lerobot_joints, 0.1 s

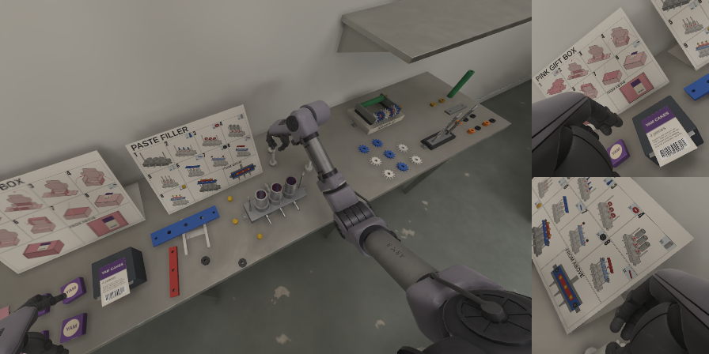R joints 34 20 86 34 -86 -21, 622 -364 165, -1 1 -100, 92 40 0, 11, tips 16 36 122, 22 62 124, 5 62 124, -11 40 65, -27 38 59. L joints 2 39 134 31 -92 26, 443 359 216, 0 0 -100, -100 0 0, 96, tips 15 12 123, 26 -105 124, 5 -106 125, -16 -106 122, -40 -102 103. Torso joints 526. Base. Head -34 58. Camera 217 -39 776, 44 -30 -85, -56 -83 0
{"right_j1.pos": 33.6, "right_j2.pos": 20.2, "right_j3.pos": 85.7, "right_j4.pos": 34.4, "right_j5.pos": -85.6, "right_j6.pos": -21.4, "right_grip.pos": 11, "right_thumb_x.pos": 16.0, "right_thumb_y.pos": 36.0, "right_thumb_z.pos": 121.6, "right_index_x.pos": 21.8, "right_index_y.pos": 61.8, "right_index_z.pos": 123.8, "right_middle_x.pos": 5.0, "right_middle_y.pos": 62.2, "right_middle_z.pos": 123.7, "right_ring_x.pos": -11.3, "right_ring_y.pos": 40.1, "right_ring_z.pos": 64.6, "right_little_x.pos": -27.1, "right_little_y.pos": 37.6, "right_little_z.pos": 58.5, "left_j1.pos": 2.3, "left_j2.pos": 39.2, "left_j3.pos": 134.5, "left_j4.pos": 31.2, "left_j5.pos": -92.3, "left_j6.pos": 26.3, "left_grip.pos": 100, "left_thumb_x.pos": 15.0, "left_thumb_y.pos": 12.0, "left_thumb_z.pos": 123.1, "left_index_x.pos": 25.9, "left_index_y.pos": -105.4, "left_index_z.pos": 124.4, "left_middle_x.pos": 5.0, "left_middle_y.pos": -106.2, "left_middle_z.pos": 125.3, "left_ring_x.pos": -16.1, "left_ring_y.pos": -106.3, "left_ring_z.pos": 121.7, "left_little_x.pos": -39.7, "left_little_y.pos": -102.0, "left_little_z.pos": 103.2, "t1.pos": 526.5, "forward.pos": 0.0, "left.pos": 0.0, "turn_left.pos": 0.0, "pan.pos": -33.9, "tilt.pos": 57.9}

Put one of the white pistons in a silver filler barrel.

{"right_j1.pos": 38.5, "right_j2.pos": 18.3, "right_j3.pos": 74.7, "right_j4.pos": 32.4, "right_j5.pos": -80.6, "right_j6.pos": -26.2, "right_grip.pos": 21, "right_thumb_x.pos": 15.0, "right_thumb_y.pos": 28.0, "right_thumb_z.pos": 124.6, "right_index_x.pos": 21.8, "right_index_y.pos": 65.8, "right_index_z.pos": 125.8, "right_middle_x.pos": 5.0, "right_middle_y.pos": 66.2, "right_middle_z.pos": 125.7, "right_ring_x.pos": -11.3, "right_ring_y.pos": 40.5, "right_ring_z.pos": 66.5, "right_little_x.pos": -27.1, "right_little_y.pos": 37.6, "right_little_z.pos": 59.5, "left_j1.pos": 2.3, "left_j2.pos": 39.3, "left_j3.pos": 134.5, "left_j4.pos": 31.4, "left_j5.pos": -92.3, "left_j6.pos": 26.4, "left_grip.pos": 100, "left_thumb_x.pos": 15.0, "left_thumb_y.pos": 12.0, "left_thumb_z.pos": 123.1, "left_index_x.pos": 25.9, "left_index_y.pos": -105.4, "left_index_z.pos": 124.4, "left_middle_x.pos": 5.0, "left_middle_y.pos": -106.2, "left_middle_z.pos": 125.3, "left_ring_x.pos": -16.1, "left_ring_y.pos": -106.3, "left_ring_z.pos": 121.7, "left_little_x.pos": -39.7, "left_little_y.pos": -102.0, "left_little_z.pos": 103.2, "t1.pos": 526.5, "forward.pos": 0.0, "left.pos": 0.0, "turn_left.pos": 0.0, "pan.pos": -33.9, "tilt.pos": 57.9}
